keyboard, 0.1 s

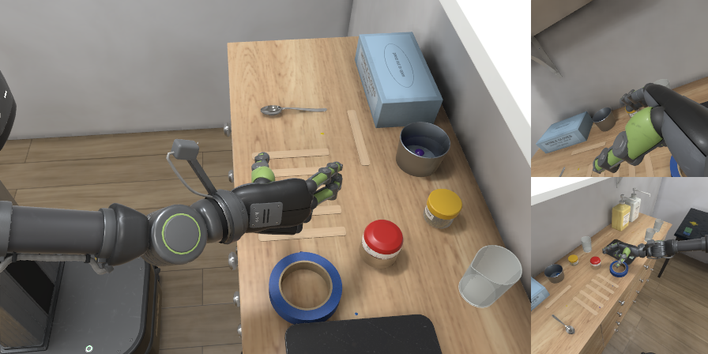R 47 507 412, 26 37 89, 96 -3 -27, 83, tips 16 -2 113, 26 100 110, 7 102 114, -12 46 64, -26 44 58. Camera 698, 0 79 61, 100 0 0

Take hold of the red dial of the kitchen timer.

> d14 f11 s14 k2 e3 j1
